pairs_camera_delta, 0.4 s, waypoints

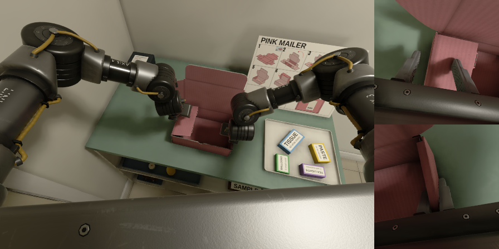R 196 37 789, 11 10 99, 97 22 -13, 9. L -30 -54 749, 12 5 99, 97 21 -13, 57. Base. Camera 728, 0 -50 -87

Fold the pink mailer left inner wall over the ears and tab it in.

R: position x=-1 y=+5 z=+14 rotation rx=+2.1 ry=+0.1 rz=-0.2 grip=-2 | L: position x=+8 y=+19 z=+34 rotation rx=-0.1 ry=-0.2 rz=+0.1 grip=-10
